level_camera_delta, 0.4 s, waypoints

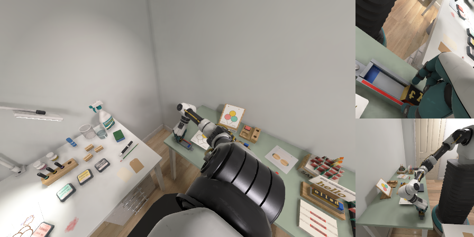R 22 696 502, -1 100 0, -62 -1 -78, 22, tips 15 21 124, 15 73 125, 6 44 70, -10 40 62, -21 39 56. Base. Head -51 44. Camera 1531, 0 70 72, 100 0 0

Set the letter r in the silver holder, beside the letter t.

R506459514500519499498t500500500i500498500m500500504r500501504l500500503 B500500500 E500500
